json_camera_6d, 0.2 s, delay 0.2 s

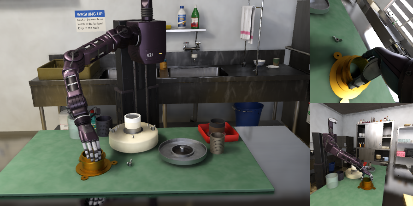R -235 194 1094, 2 95 32, 54 26 -80, 78, tips 13 -7 104, 18 82 106, 3 87 105, -11 81 102, -23 78 91. Base. Camera 601, -2 -95 -32
{"arm": {"position": [-0.235, 0.194, 1.094], "rotation": [0.843, -0.190, 0.503, 0.537, 0.261, -0.802], "gripper": 0.078, "thumb": [0.013, -0.007, 0.104], "index": [0.018, 0.082, 0.106], "middle": [0.003, 0.087, 0.105], "ring": [-0.011, 0.081, 0.102], "little": [-0.023, 0.078, 0.091]}, "base": [0.000, 0.000, 0.000]}

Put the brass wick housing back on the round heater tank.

{"arm": {"position": [-0.235, 0.179, 1.089], "rotation": [0.843, -0.189, 0.503, 0.537, 0.260, -0.802], "gripper": 0.063, "thumb": [0.014, 0.039, 0.102], "index": [0.017, 0.055, 0.106], "middle": [0.004, 0.069, 0.104], "ring": [-0.010, 0.074, 0.103], "little": [-0.024, 0.079, 0.090]}, "base": [0.000, 0.000, 0.000]}
